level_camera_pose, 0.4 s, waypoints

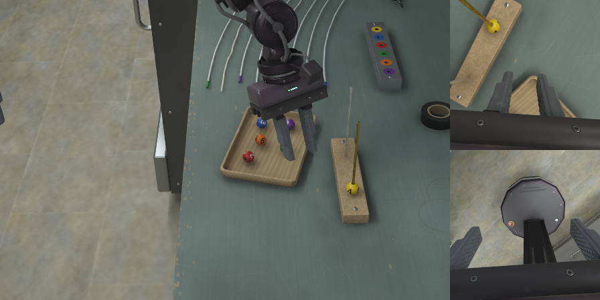R -336 507 662, 0 100 0, -66 0 -75, 110. L 85 737 906, 20 95 -26, -91 7 -41, 29. Camera 817, -3 63 78, 100 4 0
R416627416500600500434500425110 L521684476520595474409507459029

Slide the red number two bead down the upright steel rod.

L512684482504600499400504503029
